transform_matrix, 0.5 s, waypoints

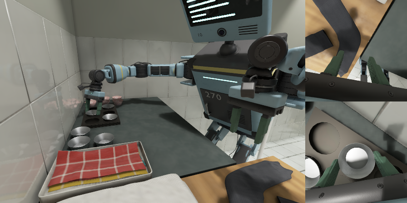R 651 -463 37, 23 12 -97, 48 -88 1, 77. L 421 237 162, 0 0 -100, -10 -100 0, 55. Base. Camera 836 367 357, -57 -77 -30, -81 59 3
right matrix: 0.848 0.477 0.233 0.651 0.462 -0.879 0.118 -0.463 0.261 0.008 -0.965 0.037; gripper: 0.077
left matrix: 0.995 -0.098 0.004 0.421 -0.098 -0.995 0.003 0.237 0.004 -0.003 -1.000 0.162; gripper: 0.055
base: 0.000 0.000 0.000

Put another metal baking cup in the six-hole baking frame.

right matrix: 0.847 0.477 0.233 0.651 0.462 -0.879 0.118 -0.463 0.261 0.007 -0.965 0.038; gripper: 0.099
left matrix: 0.995 -0.097 0.005 0.421 -0.097 -0.995 0.003 0.237 0.004 -0.003 -1.000 0.163
